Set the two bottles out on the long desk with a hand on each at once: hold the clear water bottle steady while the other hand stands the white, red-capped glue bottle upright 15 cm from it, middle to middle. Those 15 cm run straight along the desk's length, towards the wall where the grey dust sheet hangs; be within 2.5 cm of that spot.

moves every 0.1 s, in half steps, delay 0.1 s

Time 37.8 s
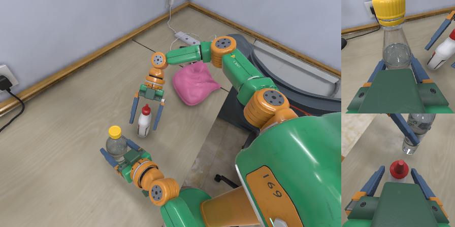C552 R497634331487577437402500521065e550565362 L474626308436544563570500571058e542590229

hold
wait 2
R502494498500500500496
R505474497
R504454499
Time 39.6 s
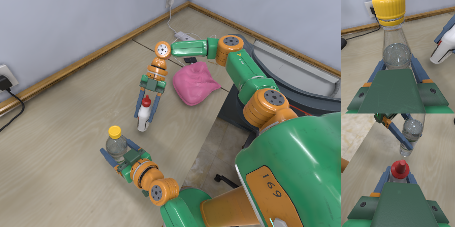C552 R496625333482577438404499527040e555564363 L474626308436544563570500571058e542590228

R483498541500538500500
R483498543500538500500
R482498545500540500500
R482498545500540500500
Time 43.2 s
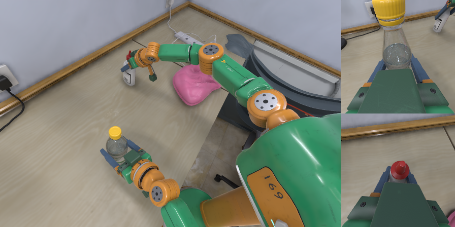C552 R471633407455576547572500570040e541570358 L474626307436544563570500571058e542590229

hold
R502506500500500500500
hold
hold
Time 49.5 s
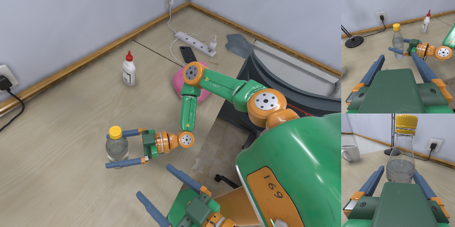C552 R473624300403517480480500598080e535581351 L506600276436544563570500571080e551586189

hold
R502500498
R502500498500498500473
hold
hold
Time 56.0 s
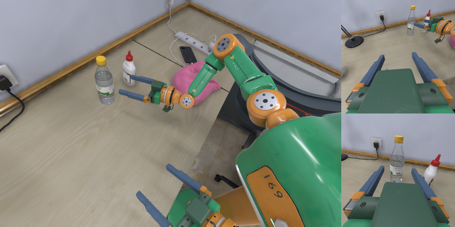C552 R477616364406517531531500595080e554563363 L506600276436544563570500571080e551586189

hold
hold
hold
hold
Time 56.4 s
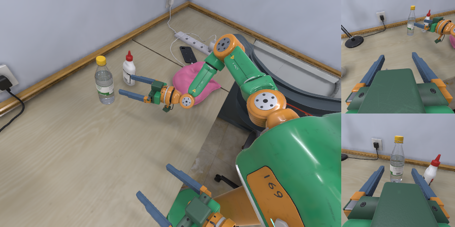C552 R477616364406517531531500595080e554563363 L506600276436544563570500571080e551586189

hold
hold
hold
hold
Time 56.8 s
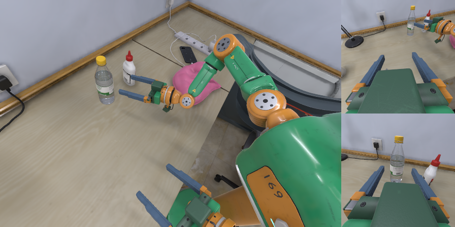C552 R477616364406517531531500595080e554563363 L506600276436544563570500571080e551586189

done
